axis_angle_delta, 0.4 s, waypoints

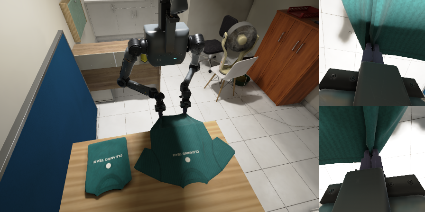R 270 -90 698, 25 0 -97, 1 -100 0, 6. L 271 148 698, 26 0 -97, 0 -100 0, 5. Base. Camera 1140 -282 1838, -65 13 -75, 19 98 1

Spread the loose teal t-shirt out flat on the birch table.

right position: 0.0 0.0 -3.6; gripper: 0.7
left position: 0.0 0.0 -3.7; gripper: 0.2
base: 0.0 0.0 0.0
